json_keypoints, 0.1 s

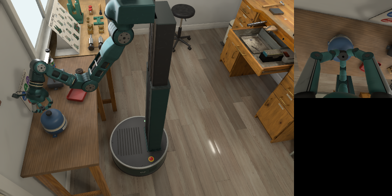R 528 161 176, 14 -1 -99, -31 -95 -4, 21, tips 0 -19 151, 17 10 152, -16 9 152. Base. Camera 83 871 1048, -10 -63 -77, -99 13 2
{"arm": {"points": [511.8, 162.2, 294.4, 534.8, 180.8, 176.3, 522.1, 142.1, 174.8], "thumb": [0.0, -18.9, 151.4], "index": [16.7, 9.6, 151.9], "middle": [-15.5, 9.0, 151.6]}, "base": [0.0, 0.0, 0.000]}

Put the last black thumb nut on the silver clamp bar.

{"arm": {"points": [511.5, 112.5, 283.9, 536.6, 122.3, 166.3, 525.8, 98.8, 164.8], "thumb": [0.0, -6.0, 145.2], "index": [-1.6, -1.0, 141.3], "middle": [1.9, -0.9, 141.6]}, "base": [-0.1, 0.0, 0.000]}
